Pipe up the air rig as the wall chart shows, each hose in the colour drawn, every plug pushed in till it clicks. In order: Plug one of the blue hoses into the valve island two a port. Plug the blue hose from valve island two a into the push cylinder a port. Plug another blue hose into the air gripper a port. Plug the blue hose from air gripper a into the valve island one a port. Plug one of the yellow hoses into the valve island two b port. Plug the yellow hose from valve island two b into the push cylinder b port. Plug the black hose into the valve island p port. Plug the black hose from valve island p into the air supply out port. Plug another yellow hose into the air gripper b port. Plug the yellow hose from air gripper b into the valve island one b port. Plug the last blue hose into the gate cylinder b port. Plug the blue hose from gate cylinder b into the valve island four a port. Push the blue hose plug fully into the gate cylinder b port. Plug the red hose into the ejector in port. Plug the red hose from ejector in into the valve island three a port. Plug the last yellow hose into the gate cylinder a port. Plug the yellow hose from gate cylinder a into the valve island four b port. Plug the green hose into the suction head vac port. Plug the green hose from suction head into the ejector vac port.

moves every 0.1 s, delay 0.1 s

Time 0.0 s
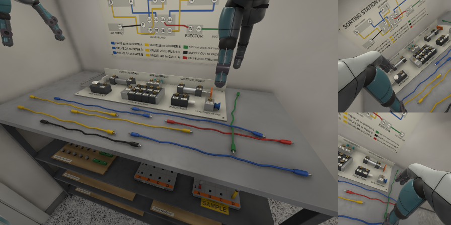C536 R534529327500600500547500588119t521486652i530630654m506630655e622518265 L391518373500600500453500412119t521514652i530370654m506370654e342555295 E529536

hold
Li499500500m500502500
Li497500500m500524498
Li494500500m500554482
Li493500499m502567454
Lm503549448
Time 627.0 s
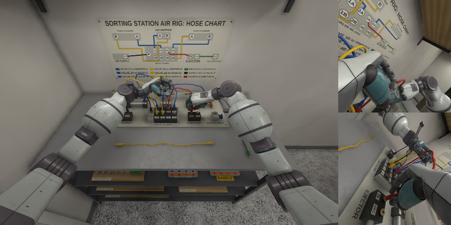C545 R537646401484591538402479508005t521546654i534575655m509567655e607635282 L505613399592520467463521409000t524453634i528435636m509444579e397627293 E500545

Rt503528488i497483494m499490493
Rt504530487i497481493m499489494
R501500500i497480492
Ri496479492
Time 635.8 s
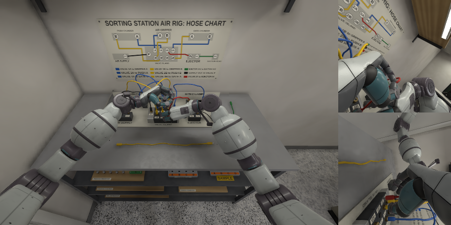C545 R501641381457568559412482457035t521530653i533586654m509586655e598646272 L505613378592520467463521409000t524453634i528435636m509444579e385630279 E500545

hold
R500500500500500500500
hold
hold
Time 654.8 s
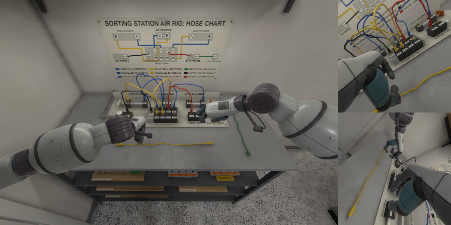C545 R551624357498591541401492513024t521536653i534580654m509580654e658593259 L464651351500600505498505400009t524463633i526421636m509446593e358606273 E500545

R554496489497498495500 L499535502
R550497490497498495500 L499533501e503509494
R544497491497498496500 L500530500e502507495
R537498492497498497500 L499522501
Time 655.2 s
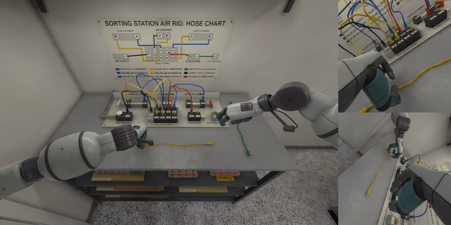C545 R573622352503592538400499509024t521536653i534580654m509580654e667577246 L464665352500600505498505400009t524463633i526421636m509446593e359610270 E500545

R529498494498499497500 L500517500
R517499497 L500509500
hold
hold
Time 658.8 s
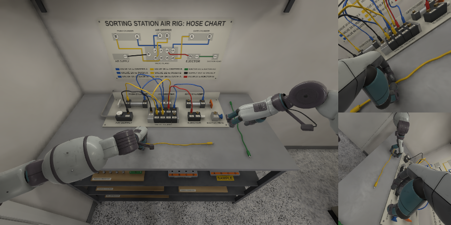C545 R583622350505593536400503508044t521526653i534591654m509591654e671567240 L464671352501600506498506400000t524455633i528434635m509446593e360613268 E500545

Lt500496500i500504499
Lt501500500i500501500
Lt501492496i501508496m500500498
Lt502483491i503516490m500501496
Lt504477486i505521485
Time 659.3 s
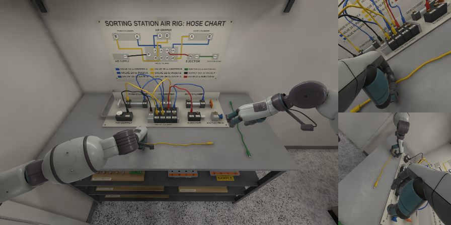C545 R583622350505593536400503508044t521526653i534591654m509591654e671567240 L464671352501600506498506400000t524454633i528434635m509446592e360613268 E500545

Lt504478487m500500496
Lm500500496
L500500500m500500496
L500488499m500500496
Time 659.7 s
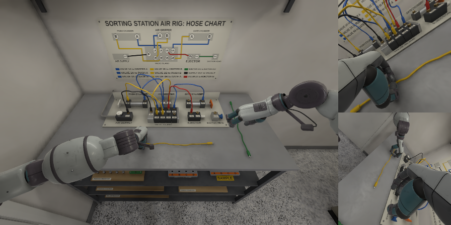C545 R583622350505593536400503508044t521526653i534591654m509591654e671567240 L464671352501600506498506400000t524453633i528435635m509446587e360613268 E500545

L502472499t504478487i505521486m500500496
L504458500499500497500m500500496
L508453499498500494500i505521485m500500496e494483510
L510450498497500491500t504477486m500499497
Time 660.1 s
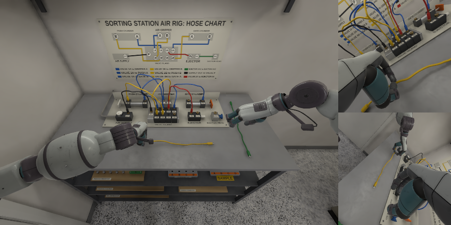C545 R583622350505593536400503508044t521526653i534591654m509591654e671567240 L465659352503600505498505400000t524453634i528435636m509446582e359610270 E500545

L513448498497501490500
L514448498497501489500m500498498
L514448498497500489500m500499499
L514447498496500489500e498485513
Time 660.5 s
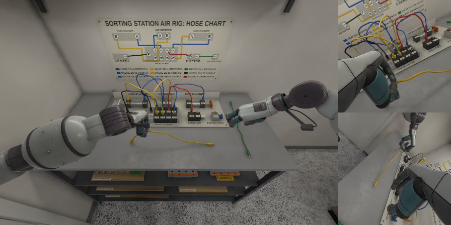C545 R583622350505593536400503508044t521526653i534591654m509591654e671567240 L472637351518598502498502400000t524453634i528435636m509444579e357604274 E500545

L515448497496500489500e499484514
L515448498497500488500
L515450498497501487500
L516457497496501486500
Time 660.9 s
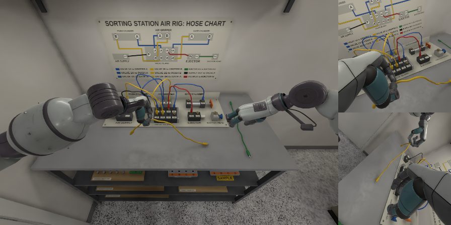C545 R583622350505593536400503508044t521526653i534591654m509591654e671568240 L478616349534594498498498400000t524453634i528435636m509444579e357599279 E500545

L516465498495501483500
L516476498495500482500
L515482498495500481500
L515486497495500481500
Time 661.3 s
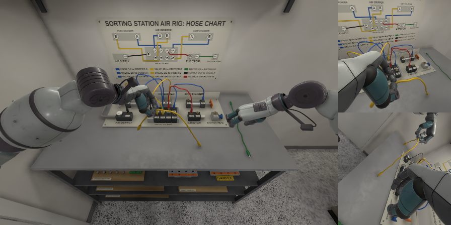C545 R583622350505593536400502508044t521526653i534591654m509591654e671568240 L486602348554584492496493400000t524453634i528435636m509444579e358598280 E500545

L515488497495500480500
L515489498495500480500
L515490498495501480500e500514488
L514490499496501481500e501515488
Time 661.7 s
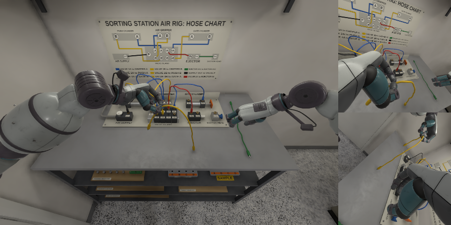C545 R583622350505593536400502508044t521526653i534591654m509591654e671568240 L493596347575565486493487401000t524453634i528435636m509444579e358603276 E500545

R499502501 L513492500495500481500e504518487
R491507505 L512494502495500480500e506520485
R481516509 L510500506495500481500
R473524514 L505511521497500487500
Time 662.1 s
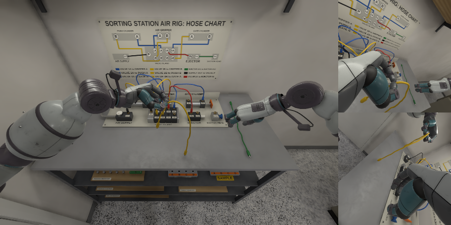C545 R580624351505593536400502508044t521526653i534591654m509591654e670569242 L499592347589542482488484402000t524453634i528435636m509444579e360610271 E500545

R470525517501500500500 L501519535
R470526516 L497525540
R473523515 L494525536500499499500
R477519511 L493521529
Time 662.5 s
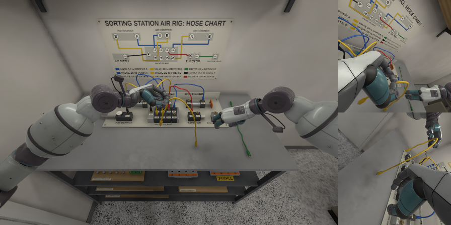C545 R568634357505593536400502508044t521526653i534591654m509591654e664585251 L499599360592534481486483402000t524453634i528435636m509444579e364615271 E500545

R482514507 L495516521
R490508503 L497509512
R496503501501500501500
R500500500
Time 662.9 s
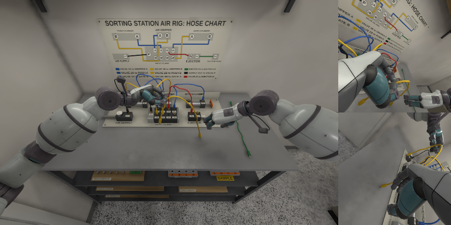C545 R562639360505593536400502508044t521526653i534591654m509591654e659593257 L497605368592534481487483402000t524453634i528435636m509444579e367617273 E500545

hold
hold
hold
hold
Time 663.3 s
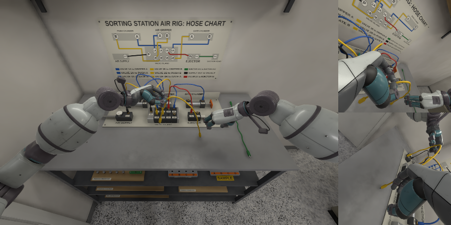C545 R562639360504593537400502508044t521526653i534591654m509591654e659593256 L497605368592534482487483402000t524453634i528435636m509444579e367618273 E500545

hold
hold
hold
hold
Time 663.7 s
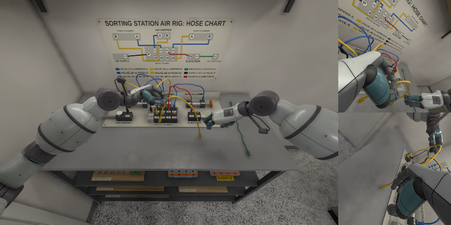C545 R562639360504593537400502508044t521526653i534591654m509591654e659593256 L497605368592534482487483402000t524453634i528435636m509444579e367618273 E500545

hold
hold
hold
hold
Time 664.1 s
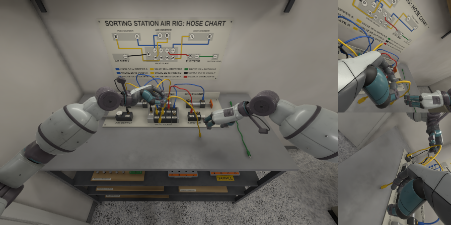C545 R562639360504593537400502508044t521526653i534591654m509591654e659593256 L498605368592534482487483402000t524453634i528435636m509444579e367618273 E500545

hold
hold
hold
R495504490503498496500
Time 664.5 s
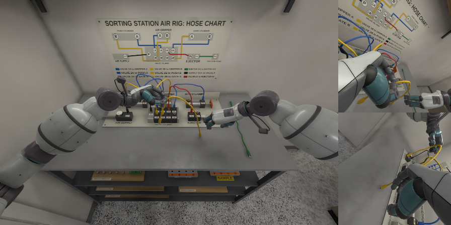C545 R562639360504593537400502508044t521526653i534591654m509591654e659593256 L498605368592534482487483402000t524453634i528435636m509444579e367618273 E500545

R488508479507496493500
R480512473509495491500
R475514475509495492500
R471518486506496495500
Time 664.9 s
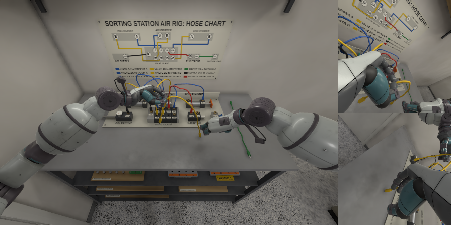C545 R557642353511588546401511503044t521526653i534591654m509591654e659594254 L497605368592534482487483402000t524453634i528435636m509444579e367618273 E500545

R472522499502498498500
R478524514
R486525522
R494523525
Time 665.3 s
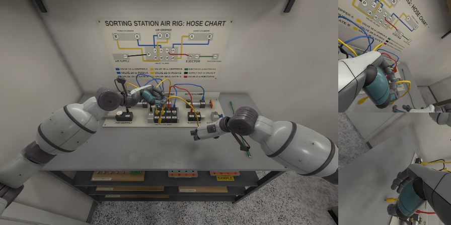C545 R547651354513586549401514501044t521526653i534591654m509591654e653603258 L498605368592534482487483402000t524453634i528435636m509444579e367618273 E500545

R498519522
R499514517
R499510513
R500506508
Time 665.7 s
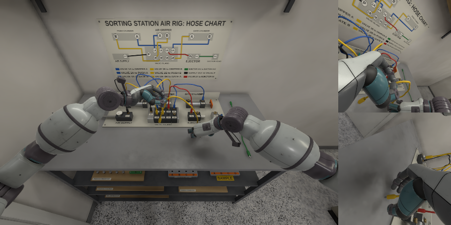C545 R545659362512586549401514501044t521526653i534591654m509591654e647609262 L498605368592534482487483402000t524453634i528435636m509444579e367618273 E500545

hold
hold
hold
hold
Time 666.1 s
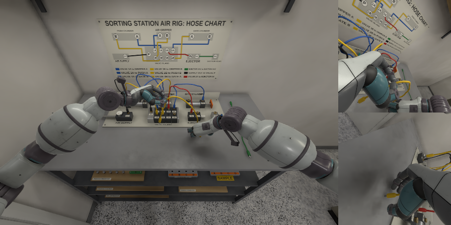C545 R545660363512586549401514501044t521526653i534591654m509591654e647610263 L498605368592534482487483402000t524453634i528435636m509444579e367618273 E500545

hold
hold
R499501500t500502500m500499500
R499501501500500499500t500505500i500496500m500496500
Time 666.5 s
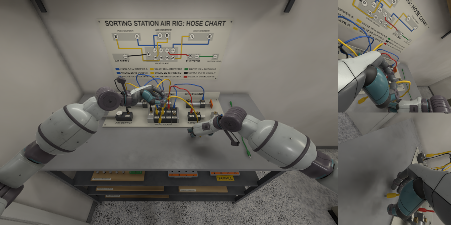C545 R545660363512586549401514501044t521526653i534591654m509591654e647610263 L498605368592534482487483402000t524453634i528435636m509444579e367618273 E500545

Rt500505500m500495500
Rt500504500i500496500m500495500
Rt500503500i500496500m500495500
Rt500503500i500496500m500495500
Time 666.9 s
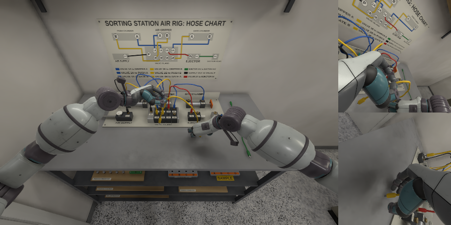C545 R545660364513586549401515501034t521531653i534586654m509585654e646611264 L498605368592534482487483402000t524453634i528435636m509444579e367618273 E500545

Rt500503500i500496500m500495500
Rt500503500i500496500m500495500
Rt500503500i500496500m500495500
Rt500503500i500496500m500495500
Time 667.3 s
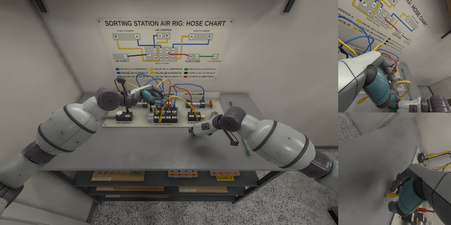C545 R545660364513586549401514501026t522534653i534581654m509579654e646611264 L498605368592534482487483402000t524453634i528435636m509444579e367618273 E500545

Rt500504500i500496500m500495500
Rt500504500i500496500m500495500
Rt500504500i500496500m500495500
Rt500504500i500496500m500495500
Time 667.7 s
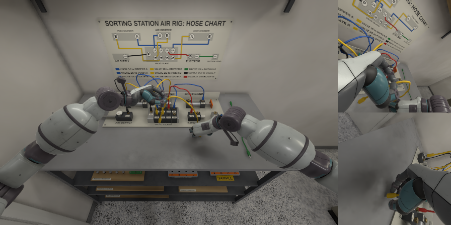C545 R545660364513586549401514501016t522539653i534576654m509573654e646611264 L498605368592534482487483402000t524453634i528435636m509444579e367618273 E500545

Rt500504500i500496500m500495500
Rt499504500i499496500m500495500
Rt499504500i499495500m500495500
Rt500503499i499499499m499498499
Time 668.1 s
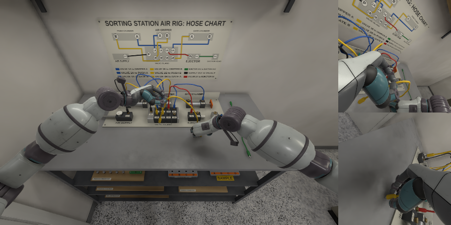C545 R545660364513586549401514501007t521543653i534573655m509567655e646611264 L498605368592534482487483402000t524453634i528435636m509444579e367618273 E500545

Rt502511496i499495498m499496497
Rt503519493i498491496m499493495
Rt503520493i498489496m499492496
Ri498487496
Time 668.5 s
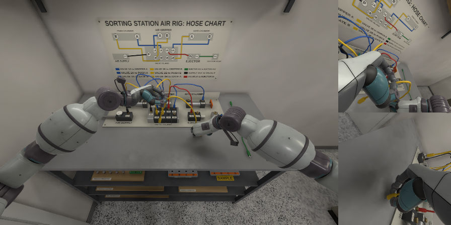C545 R545660364513586549401514501000t520547651i534573655m508561651e646611264 L498605368592534482487483402000t524453634i528435636m509444579e367618273 E500545

Ri498486495
Rm500496498
Rt504517494i497485495
Rm500495498
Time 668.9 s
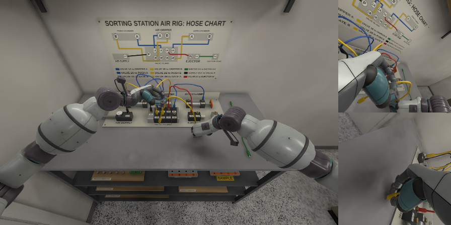C545 R545660364513586549401514501000t520548652i535573655m508560651e646611264 L498605368592534482487483402000t524453634i528435636m509444579e367618273 E500545

R501490501 L501500508502502498500
R502477504t504519493i497487495 L502501520506504496500
R503463509 L503502531509507494500
R504457512 L503503538511508492500
